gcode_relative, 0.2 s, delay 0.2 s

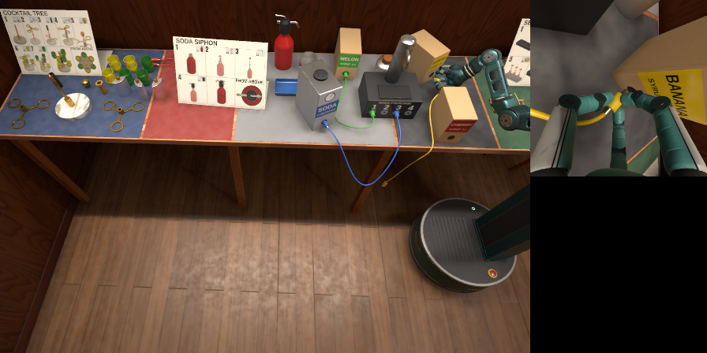R 363 -540 940, 28 -59 -76, -55 -74 38, 13, tips 0 -17 149, 10 6 149, -13 8 149. Base. Camera 1126 658 2069, 3 -49 -87, -100 -4 -1

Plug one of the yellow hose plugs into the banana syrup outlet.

G91 G1 X-3.4 Y-0.9 Z-2.9 A-0.6 B0.2 C0.4 S0.0
M100 (thumb) 0.0 7.6 -7.7
M100 (index) -7.7 -4.9 -5.8
M100 (middle) 6.0 -2.0 -8.0
